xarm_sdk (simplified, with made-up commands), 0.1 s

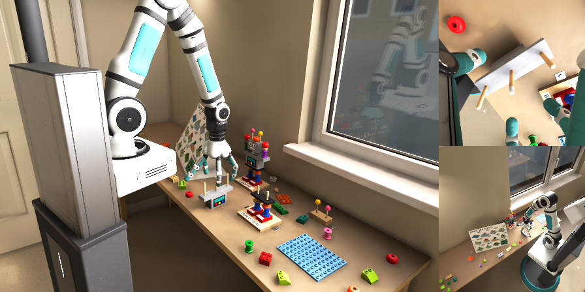R 390 -65 125, 0 -1 -100, -10 -99 1, 95, tips 0 -61 147, 112 -36 130, 31 43 147, -31 42 147, -113 -37 129. Base. Camera -355 -721 619, 71 61 -35, 66 -75 1
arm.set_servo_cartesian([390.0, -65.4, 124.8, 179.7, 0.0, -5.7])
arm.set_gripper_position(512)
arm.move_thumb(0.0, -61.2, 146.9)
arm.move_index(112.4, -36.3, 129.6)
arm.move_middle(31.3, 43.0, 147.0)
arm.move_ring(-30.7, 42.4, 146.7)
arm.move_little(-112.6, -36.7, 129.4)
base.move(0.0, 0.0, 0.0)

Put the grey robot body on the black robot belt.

arm.set_servo_cartesian([390.3, -63.4, 116.5, 179.8, -0.1, -7.8])
arm.set_gripper_position(454)
arm.move_thumb(0.0, -53.2, 146.9)
arm.move_index(112.7, -36.3, 129.3)
arm.move_middle(28.4, 39.3, 147.0)
arm.move_ring(-27.9, 38.2, 146.7)
arm.move_little(-112.7, -36.8, 129.7)
